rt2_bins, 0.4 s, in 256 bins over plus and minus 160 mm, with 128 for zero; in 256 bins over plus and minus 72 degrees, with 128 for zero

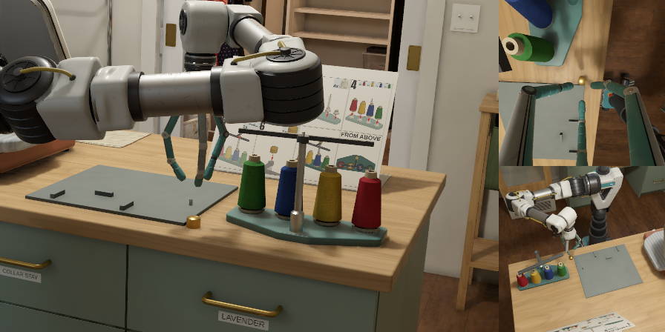R 380 -341 1001, 0 0 -100, -88 48 0, 40, tips 0 -26 199, 23 13 200, -23 13 200. Base. Camera -1027 -905 1414, 92 30 -25, 32 -94 6

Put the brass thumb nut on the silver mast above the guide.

0 128 128 109 128 128 128 196 128 128 128 128 128 128 128 128 128 128 128 128
